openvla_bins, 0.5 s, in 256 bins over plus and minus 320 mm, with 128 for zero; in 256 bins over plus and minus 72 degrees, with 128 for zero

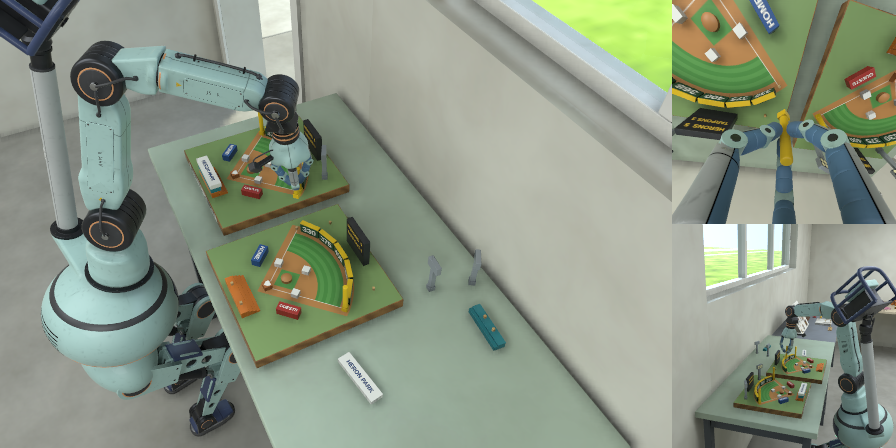R -95 -100 1406, 7 60 80, -15 -79 60, 8, tips 0 -11 147, 11 6 146, -10 6 146. Base. Camera 1154, -1 -68 -74

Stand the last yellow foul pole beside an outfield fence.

126 150 146 128 126 126 0 128 128 128 128 128 128 128 128 128 128 128 128
